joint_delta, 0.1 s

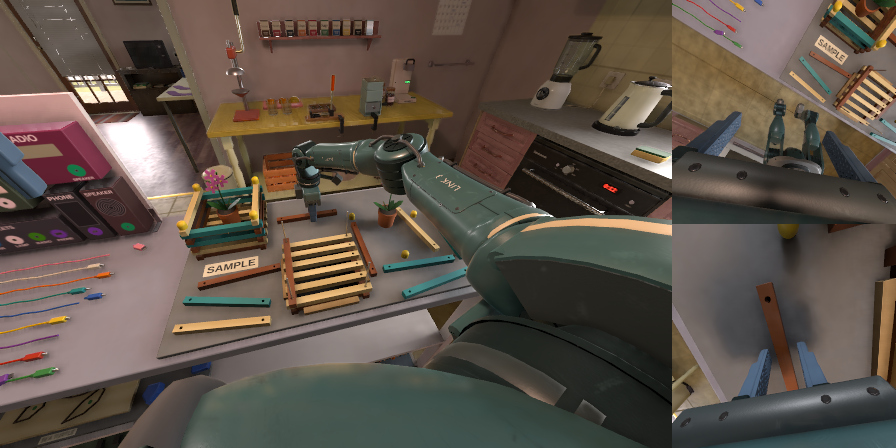R joints 85 22 -111 39 -75 73 123, 626 -272 28, 0 0 -100, -95 31 0, 36. L joints 144 36 -112 98 -47 98 -124, 384 161 405, 0 0 -100, 0 -100 0, 110. Torso joints 428. Base. Head -31 43. Camera 100 -43 511, 62 -38 -68, -52 -85 0

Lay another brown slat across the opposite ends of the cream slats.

R500500500499500500500466 B500500500 E499500
